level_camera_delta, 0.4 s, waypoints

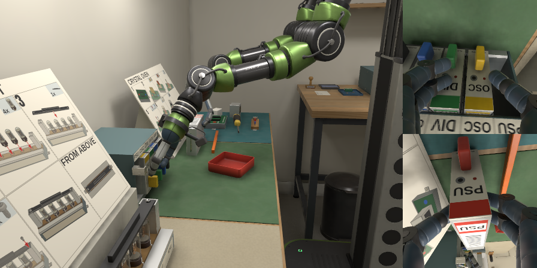R -22 354 1219, -7 88 -47, 99 -1 -15, 28, tips 0 -22 144, 12 23 147, -12 23 146. L -122 350 820, -45 89 9, -19 0 -98, 45, tips 0 32 146, 12 -31 146, -12 -29 147. Base. Camera 1286, -1 31 95, 100 2 0

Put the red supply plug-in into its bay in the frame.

R520458521498532501485t500534481i500470487m500471488 L549492564492527495507t500502500i500498500m500494500 B501500499
